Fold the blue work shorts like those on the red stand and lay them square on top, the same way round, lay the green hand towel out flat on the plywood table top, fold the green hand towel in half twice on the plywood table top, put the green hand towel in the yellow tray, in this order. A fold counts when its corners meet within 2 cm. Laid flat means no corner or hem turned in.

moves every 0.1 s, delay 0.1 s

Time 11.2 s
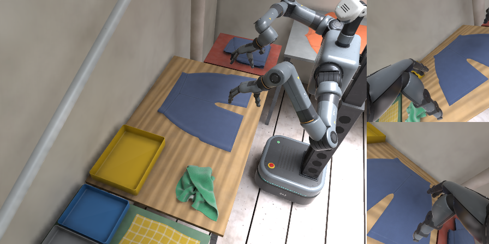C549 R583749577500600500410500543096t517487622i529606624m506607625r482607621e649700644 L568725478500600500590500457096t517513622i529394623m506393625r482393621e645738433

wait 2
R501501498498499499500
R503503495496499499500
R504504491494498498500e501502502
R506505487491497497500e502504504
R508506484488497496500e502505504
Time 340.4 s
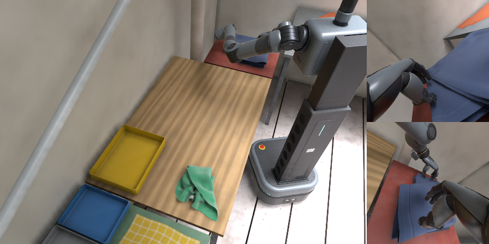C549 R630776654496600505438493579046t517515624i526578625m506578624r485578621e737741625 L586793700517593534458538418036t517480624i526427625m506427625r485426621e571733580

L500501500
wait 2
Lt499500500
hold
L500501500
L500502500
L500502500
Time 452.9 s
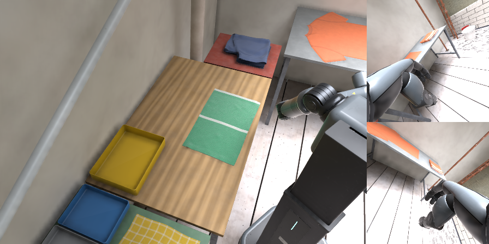C549 R789761448510599510569486571046t517515624i526578625m506578625r485578621e766708333 L736761517511599508418514445047t517485623i526422625m506421624r485422621e626754490

B561501507
B556502507
B548502506
B537502505
B524502502
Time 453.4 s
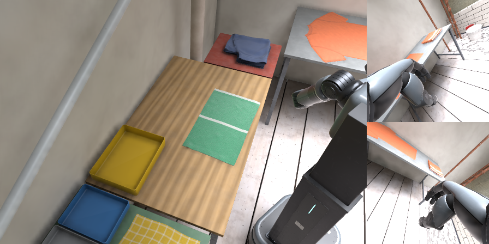C549 R813761468509599510569486571046t517515624i526578625m506578625r485578621e791708353 L759761537511599508418514444047t517485623i526422625m506421624r485422621e650754509

B511502501
B502502501
B499502505
B500502512
B502502521
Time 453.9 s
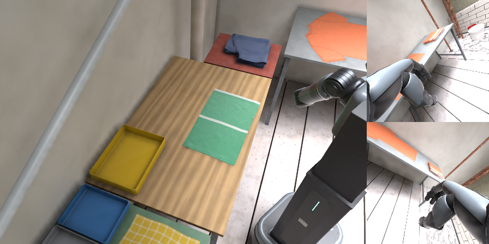C549 R814760472510599510567486572046t517515624i526578625m506578625r485578621e797708358 L759760540511599509419514443047t517485623i526422625m506421624r485422621e653754513

B503502527
R500500502 L500501502 B503502533
B503502538
L498499499 B503502544
R499500500 B503502549
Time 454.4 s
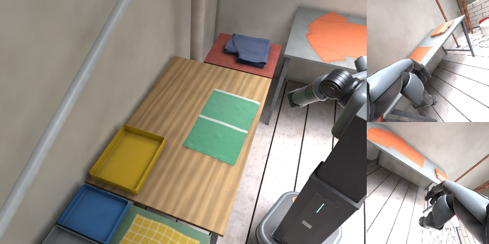C549 R808760489508599511558486580046t517515624i526578625m506578625r485578621e804708372 L745761550510599510427514433047t517485623i526422625m506421624r485422621e644754510

B504502554
B505502558
R499500501 L499500501 B505502562
R499500501500499500500 B505502566
B505502570
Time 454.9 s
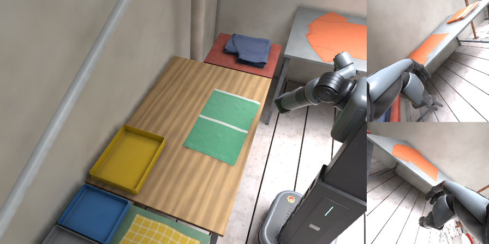C549 R791761518505599513539486591046t517515624i526578625m506578625r485578621e812708401 L716761563508599512443514419047t517485623i526422625m506421624r485422621e627754502

B505502574
B506502577
B506502579
B506502580
B506503582
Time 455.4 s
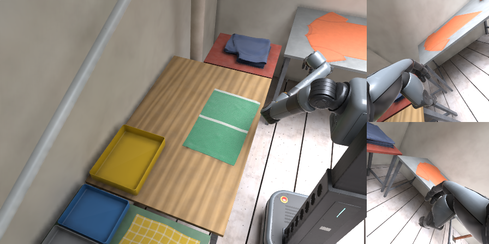C549 R759761548501599514511486598046t517515624i526578625m506578625r485578621e813708441 L675761569504599513469514406047t517485623i526422625m506421624r485422621e607754486

B506503584
B505503584
L499500500 B505503584
B506503586
B506503585
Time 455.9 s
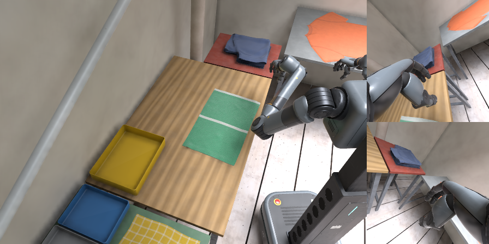C549 R717761568497599514479486597046t517515624i526578625m506578625r485578621e801708484 L629761563500599514500514401047t517485623i526422625m506421624r485422621e592754462

B506503583
B506503581
R500499499 B506503580
B505503577
B505503574
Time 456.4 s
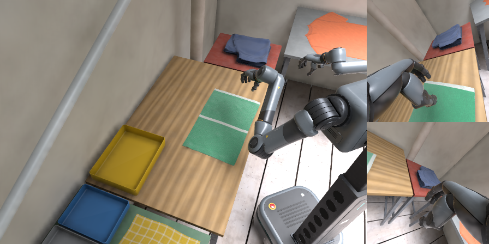C549 R670761575493599512451486586046t517515624i526578625m506578625r485578621e777708521 L589761543495599513530514406047t517485623i526422625m506421624r485422621e584754435

B505503571
B505503568
L501500500 B505503563
R501500500 B504503559
B503503553
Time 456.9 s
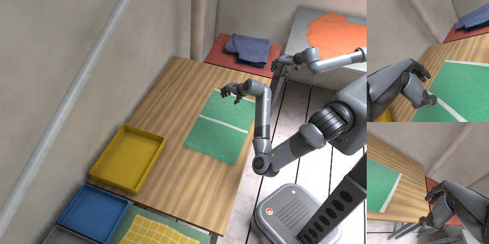C549 R632760569490599510430486570046t517515624i526578625m506578625r485578621e748708545 L562761517492599512554514417047t517485623i526422625m506421624r485422621e585754411

B503503549
L501499500 B502503545
B501503540
B500503534
B500503529
